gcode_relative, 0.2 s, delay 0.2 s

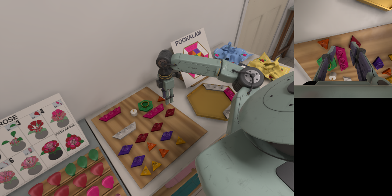R 696 -9 82, 0 0 -100, -100 -2 0, 42. Base. Camera 66 314 761, 69 -23 -68, -41 -90 -12

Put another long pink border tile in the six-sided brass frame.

G91 G1 X0.8 Y23.8 Z-0.4 A0.3 B-0.1 C3.7 S42.5
